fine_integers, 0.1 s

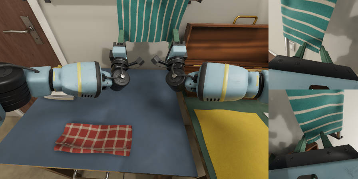R 734 -137 1046, 91 1 40, -40 -1 91, 47. L 733 83 1038, 91 1 42, 42 1 -91, 47. Base. Head 3 46. Camera 217 4 1242, 70 4 -72, 5 -100 0
73357,-13697,104582,8978,8999,13856,4714,73343,8309,103820,-8911,8833,-13722,4679,0,0,0,514,7973

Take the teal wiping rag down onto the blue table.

73357,-13697,104782,8987,9002,13857,4714,73338,8287,104047,-8915,8841,-13726,4678,-21,24,0,514,7973
